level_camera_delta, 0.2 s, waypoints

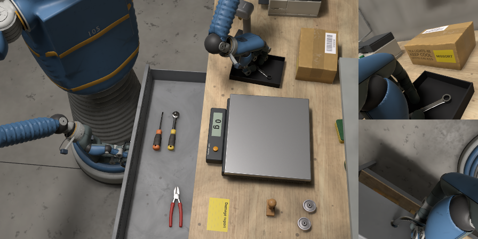R -339 1757 882, 98 18 -12, -17 98 2, 0, tips 27 67 196, 36 86 201, 8 82 198, -21 90 194. L 244 1635 1245, 24 97 -3, -74 17 -65, 5, tips 29 -53 176, 32 -98 179, 11 -70 119, -18 -65 106. Camera 1809, -5 86 51, 100 6 0

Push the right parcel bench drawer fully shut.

R556499492500500500500t500495501i500504500m500505501r500505500 L499464500500500500501t500500500i500500500m500500500r500500500
